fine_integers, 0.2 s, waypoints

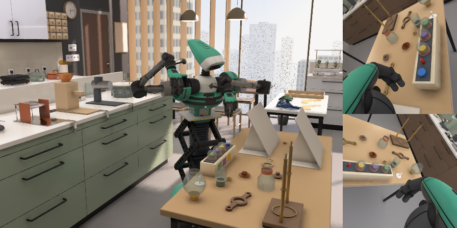R 364 -377 1177, -1 0 -100, 100 -1 -1, 64, tips 15 7 124, 24 86 126, 7 86 125, -10 41 66, -22 39 59. L 449 -67 1023, 2 0 -100, -95 30 -2, 50, tips 15 -14 124, 24 -79 126, 6 -79 126, -10 -40 66, -21 -39 59. Base. Camera 2150 -1234 1470, -89 41 -21, 42 91 0
36350,-37671,117683,-22282,-22049,82,6381,1496,738,12427,2391,8603,12562,659,8636,12534,-1023,4059,6579,-2160,3879,5946,44856,-6741,102278,-18514,25155,-154,5020,1508,-1414,12424,2398,-7930,12566,631,-7938,12553,-982,-4040,6618,-2091,-3942,5949,0,0,0

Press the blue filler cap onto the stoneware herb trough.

36382,-37705,117670,-22285,-22050,87,6369,1497,713,12428,2390,8675,12559,664,8628,12535,-1027,4066,6584,-2110,3930,5909,44776,-6707,102143,-18488,25217,-79,5069,1522,-1353,12424,2396,-7945,12568,635,-7940,12554,-986,-4044,6561,-2062,-3944,5948,3,-1,0
